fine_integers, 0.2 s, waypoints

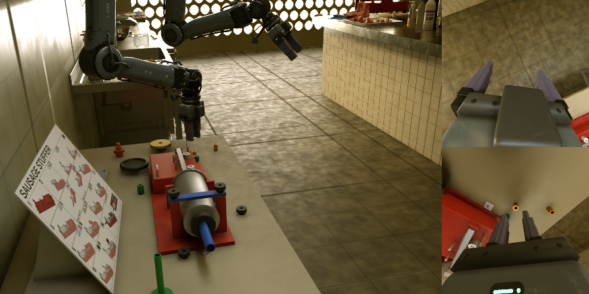R 151 4 90, 0 -1 -100, 24 97 -1, 31. L 466 275 347, 64 6 -77, -3 -99 -10, 94. Base. Camera 750 -1401 643, -31 88 -37, 95 32 -4
15078,387,8969,3799,31148,-90,3134,46631,27527,34690,-28739,961,-10389,9400,0,0,0

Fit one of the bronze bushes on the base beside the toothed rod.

15001,497,7544,4136,31079,60,3134,46626,27489,34693,-28750,964,-10393,9400,1,5,1
